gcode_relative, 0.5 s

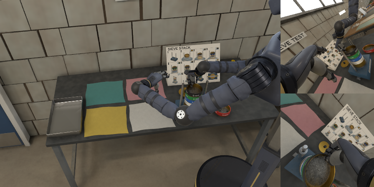R 498 -36 198, -9 8 -99, 87 -48 -11, 0, tips 13 39 124, 19 53 125, 5 53 125, -12 48 122, -28 50 109. L 552 206 331, 2 -58 -82, -3 82 -58, 96, tips 15 12 123, 21 -106 124, 4 -106 125, -13 -107 122, -28 -104 102. Base. Camera -143 1088 1324, 51 -51 -69, -73 -69 -3

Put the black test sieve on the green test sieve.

T1 G91 G1 X0.4 Y0.1 Z-0.1 A0.0 B0.0 C0.0 S25.5
T1 M100 (thumb) 0.9 -12.9 0.3
T1 M100 (index) 0.5 13.5 0.1
T1 M100 (middle) 0.2 13.3 0.1
T1 M100 (ring) 0.0 15.9 -0.1
T1 M100 (little) -0.9 18.3 -0.1
